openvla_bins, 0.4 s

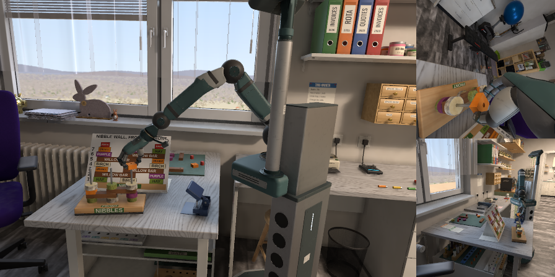R -334 111 1146, -26 80 54, -82 11 -56, 33, tips 16 22 124, 24 70 125, 6 70 125. Base. Camera 1341, 4 -97 -23

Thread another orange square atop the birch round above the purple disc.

128 139 131 128 128 128 48 128 128 128 128 128 128 128 128 128 128 128 128
